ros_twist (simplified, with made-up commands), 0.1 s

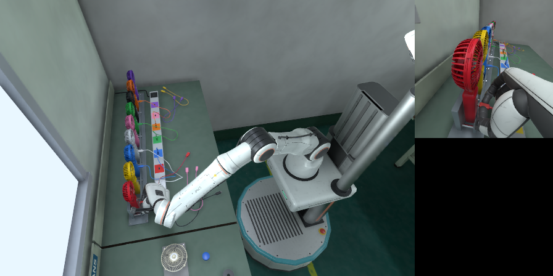R 837 -22 60, 49 -14 -86, -20 -98 4, 0, tips 26 53 154, 26 80 156, 9 64 89, -14 61 79, -31 59 72. Base. Camera 663 539 1137, -15 -62 -77, -97 25 -1

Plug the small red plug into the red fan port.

twist: {linear: {x: 0.003, y: 0.001, z: 0.009}, angular: {x: 0.00, y: 0.00, z: 0.00}}
gripper: {position: 0.000}
thumb: {thumb_x: 0.000, thumb_y: 0.000, thumb_z: 0.000}
index: {index_x: 0.000, index_y: 0.000, index_z: 0.000}
middle: {middle_x: 0.000, middle_y: 0.000, middle_z: 0.000}
ring: {ring_x: 0.000, ring_y: 0.000, ring_z: 0.000}
little: {little_x: 0.000, little_y: 0.000, little_z: 0.000}
cmd_vel: {linear: {x: 0.000, y: 0.000}, angular: {z: 0.00}}
